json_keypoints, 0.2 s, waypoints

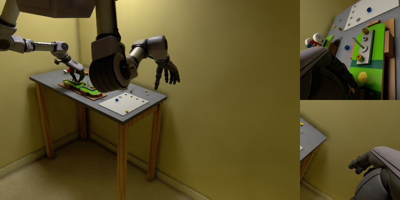R 306 -329 1006, 0 0 -100, 100 0 0, 96, tips 15 -12 123, 26 105 124, 5 106 125, -16 106 122, -40 102 103. L 313 325 845, 10 8 -99, -63 78 0, 5, tips 14 -36 124, 21 -57 125, 5 -56 124, -12 -41 57, -27 -39 52. Base. Camera -499 -775 1348, 76 48 -43, 57 -82 8
{"right": {"points": [306.4, -329.2, 1125.9, 248.5, -329.1, 1005.9, 364.5, -329.1, 1005.9], "thumb": [15.0, -12.0, 123.1], "index": [25.9, 105.4, 124.4], "middle": [5.0, 106.3, 125.3], "ring": [-16.1, 106.2, 121.7], "little": [-39.7, 102.0, 103.2]}, "left": {"points": [301.0, 315.2, 964.2, 305.2, 335.1, 845.2, 321.0, 315.6, 845.2], "thumb": [14.5, -36.1, 123.9], "index": [21.3, -56.5, 125.4], "middle": [5.0, -55.9, 124.4], "ring": [-11.6, -41.4, 56.8], "little": [-27.5, -38.9, 52.1]}, "base": [0.0, 0.0, 0.000]}

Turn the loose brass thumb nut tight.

{"right": {"points": [306.4, -329.3, 1125.9, 248.4, -329.3, 1005.9, 364.4, -329.3, 1005.9]}, "left": {"points": [299.8, 318.4, 965.1, 308.2, 334.1, 846.0, 318.2, 316.8, 846.1], "thumb": [16.5, -51.6, 118.4], "index": [20.3, -47.1, 122.0], "middle": [5.0, -50.4, 121.9], "ring": [-11.6, -42.1, 55.9], "little": [-27.4, -39.5, 51.1]}, "base": [0.0, -0.1, 0.000]}
